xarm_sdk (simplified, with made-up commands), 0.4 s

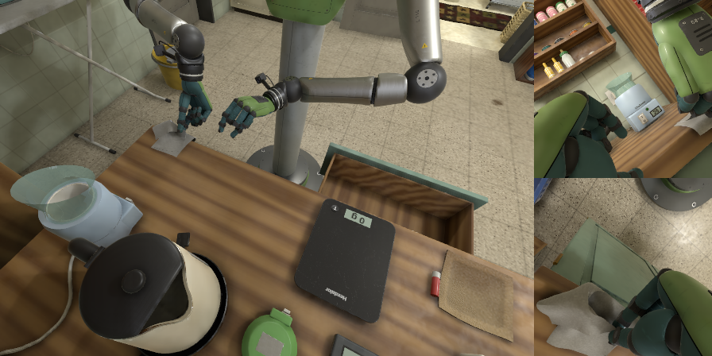R 517 -207 884, 87 -5 -50, -48 17 -86, 0, tips 15 39 126, 17 53 126, 6 43 67, -10 40 59, -21 40 54. L 494 -73 902, 68 -39 -62, -53 31 -78, 23, tips 15 -20 124, 15 -73 126, 6 -43 75, -10 -41 66, -21 -40 59. Camera 912 172 1388, -53 -16 -83, -33 94 2
right.set_servo_cartesian([516.7, -206.9, 884.0, -120.1, 7.0, -97.1])
right.set_gripper_position(0)
right.move_thumb(14.9, 39.2, 126.2)
right.move_index(16.6, 53.1, 126.0)
right.move_middle(6.4, 43.3, 66.7)
right.move_ring(-9.7, 39.9, 59.0)
right.move_little(-21.2, 39.5, 53.6)
left.set_servo_cartesian([493.9, -73.4, 902.2, -128.3, 0.3, -120.1])
left.set_gripper_position(203)
left.move_thumb(15.0, -20.4, 124.5)
left.move_index(15.2, -73.4, 125.6)
left.move_middle(5.9, -43.4, 74.5)
left.move_ring(-9.7, -40.6, 65.8)
left.move_little(-21.1, -39.6, 59.5)

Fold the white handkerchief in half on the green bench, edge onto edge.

right.set_servo_cartesian([513.1, -218.3, 908.0, -112.1, 35.6, -100.3])
right.set_gripper_position(4)
right.move_thumb(16.6, 57.0, 120.5)
right.move_index(19.2, 36.9, 120.4)
right.move_middle(6.4, 44.3, 63.3)
right.move_ring(-9.7, 40.9, 57.1)
right.move_little(-21.3, 40.7, 51.3)
left.set_servo_cartesian([493.7, -73.3, 902.3, -128.2, 0.4, -120.0])
left.move_thumb(15.1, -20.2, 124.5)
left.move_index(14.6, -73.2, 125.5)
left.move_middle(5.7, -43.3, 73.8)
left.move_ring(-9.7, -40.7, 65.3)
left.move_little(-20.9, -39.6, 59.6)
